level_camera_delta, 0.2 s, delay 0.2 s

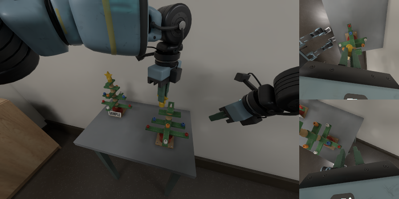R 252 284 256, -20 87 46, 92 0 39, 26. L 47 216 285, 0 100 -1, 63 1 77, 9. Base. Head 0 38. Camera 1299, 0 62 79, 100 0 0

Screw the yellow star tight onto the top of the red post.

R500500500500500500500 L538486503501496499491 B500500500
